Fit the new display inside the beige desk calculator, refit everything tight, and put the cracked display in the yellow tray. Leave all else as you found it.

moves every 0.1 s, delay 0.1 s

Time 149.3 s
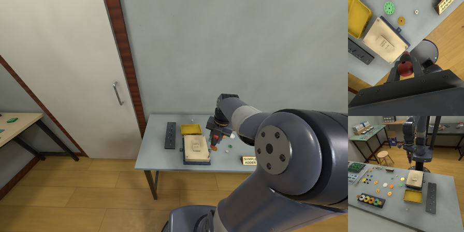C540 R549621344500600500580500440031e537529267

R500499500501558501500
R500500500501557500500
R500500500500557500500
R500500500500555501500
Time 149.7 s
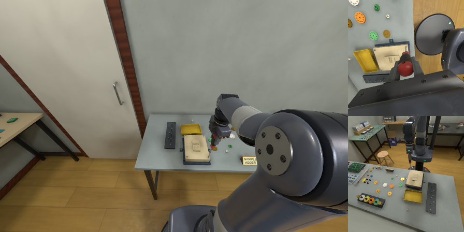C540 R549621344500600500505500400031e537529267

R500501500500542500500
R500503499500525500500
R500506499
R501508500500495500500
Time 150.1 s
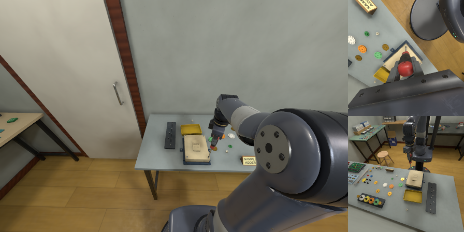C540 R549622344500600500454500411031e537529268

R501506500500473500500
R501504499500453500500
R500504499500445499500
R500504500500443499500
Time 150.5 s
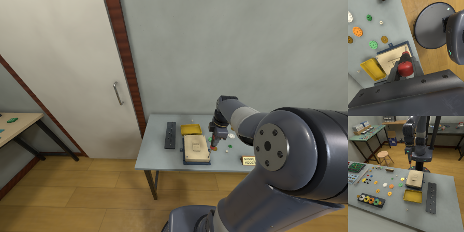C540 R549623344500600500500500400031e537529269

R501504500500442500500
R501504500500442500500
R501504500500442500500
R501504500500442500500
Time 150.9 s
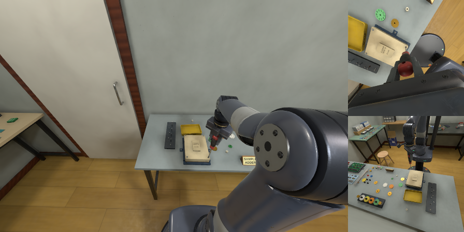C540 R549623344500600500576500436031e537529269

R501504500500443500500
R500504500500443499500
R500504500500443499500
R501504500500442500500
